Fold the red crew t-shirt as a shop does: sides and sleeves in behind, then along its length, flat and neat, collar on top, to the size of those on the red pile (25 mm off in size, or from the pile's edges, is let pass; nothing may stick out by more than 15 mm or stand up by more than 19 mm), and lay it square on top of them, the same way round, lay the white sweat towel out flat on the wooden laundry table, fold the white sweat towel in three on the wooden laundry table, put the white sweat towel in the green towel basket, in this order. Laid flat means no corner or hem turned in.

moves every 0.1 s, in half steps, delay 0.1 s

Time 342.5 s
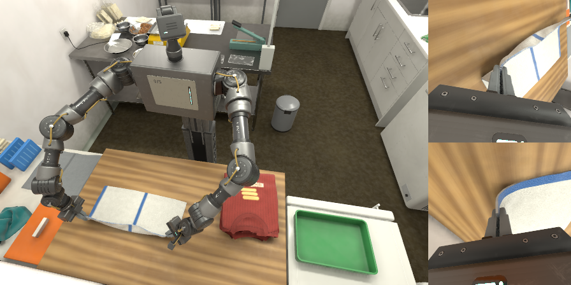C552 R330772343524596487519509598003e327672405 L435768322438578506447453570003e519678353

hold
L500498500
hold
hold
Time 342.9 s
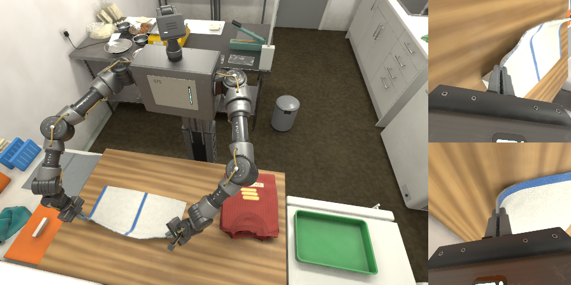C552 R330772343524596486519509598003e328672405 L435768322439579506446453570003e519678353

hold
hold
hold
R499506491
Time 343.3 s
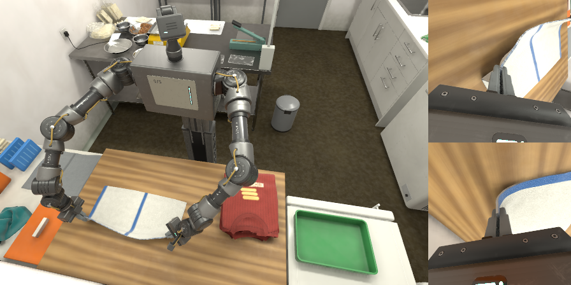C552 R330772343524596487519509598003e328672405 L435768322439579506446453570003e519678353

R497512484500502500519
R497516480496502501500
R497514480491502501539
R495512479487502502500
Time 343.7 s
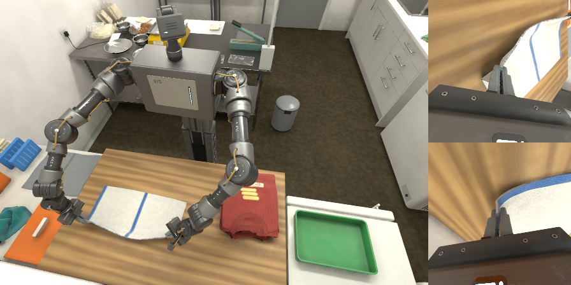C552 R330775339524596485520511597012e331675403 L435768321439579506446453570003e519678353

R496508477485502501527
R496500475482502502500
R501494475484502503503
R503480480
